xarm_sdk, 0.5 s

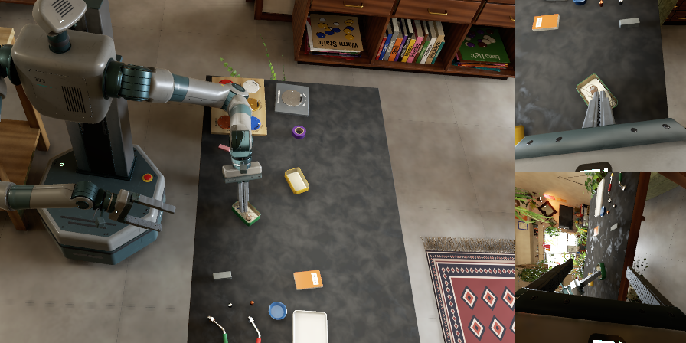R 455 413 139, -3 94 -34, 1 -34 -94, 128. L 307 662 33, 48 17 -86, 34 -94 0, 2. Camera 1326 644 1734, -57 2 -82, -11 99 11
right.set_servo_cartesian([455.0, 412.7, 138.7, -110.0, 0.1, 1.9])
right.set_gripper_position(850)
left.set_servo_cartesian([307.1, 661.5, 32.5, 179.8, -30.4, 19.9])
left.set_gripper_position(15)

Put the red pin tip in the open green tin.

right.set_servo_cartesian([455.0, 412.7, 138.8, -109.9, 0.0, 1.9])
left.set_servo_cartesian([307.3, 660.8, 24.5, 179.9, -30.5, 19.8])
left.set_gripper_position(23)
